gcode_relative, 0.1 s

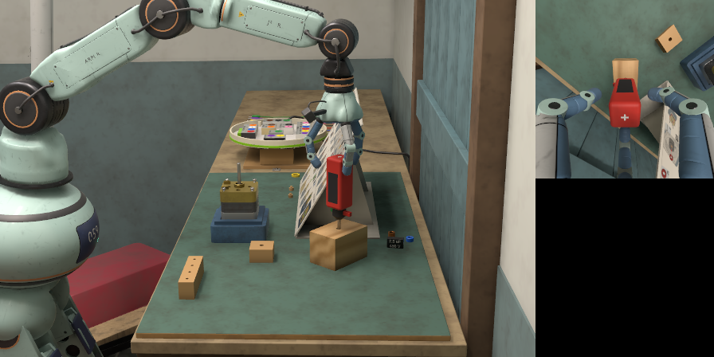R 646 -97 226, 1 0 -100, -31 95 0, 74, tips 0 -45 146, 39 22 146, -38 22 147. Base. Camera 614 -1718 693, -7 95 -29, 100 6 -2

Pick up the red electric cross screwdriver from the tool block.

G91 G1 X0.1 Y0.0 Z-15.1 A0.0 B0.0 C0.0 S73.9
